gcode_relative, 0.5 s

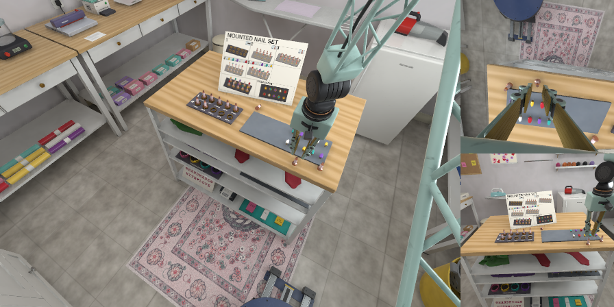R 637 281 95, 12 0 -99, 0 100 0, 30. Camera 44 248 777, 52 31 -80, 51 -86 0

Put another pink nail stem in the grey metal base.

G91 G1 X1.9 Y1.0 Z-26.1
